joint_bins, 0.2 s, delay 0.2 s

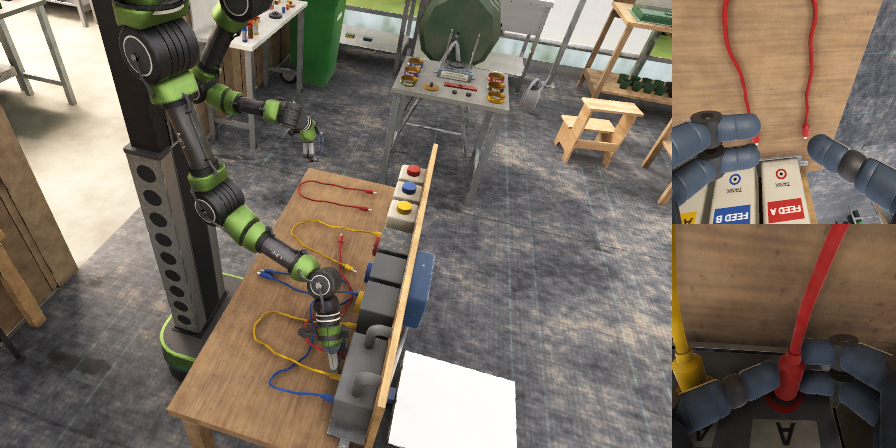R joints 17 12 69 -37 -54 -97, 576 -407 858, 26 4 -97, -19 98 0, 6, tips 0 -10 124, 12 14 131, -12 14 131. L joints -6 -39 132 -50 -78 -78, 301 301 992, 35 12 -93, 9 98 16, 30, tips 0 24 129, 12 -23 130, -12 -23 131. Torso joints 784. Base. Camera 651 -1029 1895, -14 73 -67, 96 26 8

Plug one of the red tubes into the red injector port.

127 131 125 127 128 129 0 128 128 128 128 128 128 128 128 128 128 128 128 128 128 128 60 128 128 128 128 128 128 128 128 128 128 128 128 128
